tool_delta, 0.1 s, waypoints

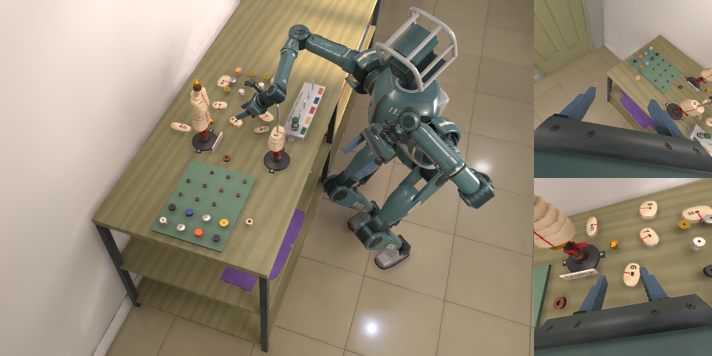R -109 1491 1547, -69 68 23, 32 0 95, 57. L 261 1187 1012, -70 68 -20, -27 0 96, 91. Base. Camera 1585, 0 78 62, 100 0 0

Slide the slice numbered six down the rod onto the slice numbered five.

R492508535470500528500 L500500501500500499500 B500500500
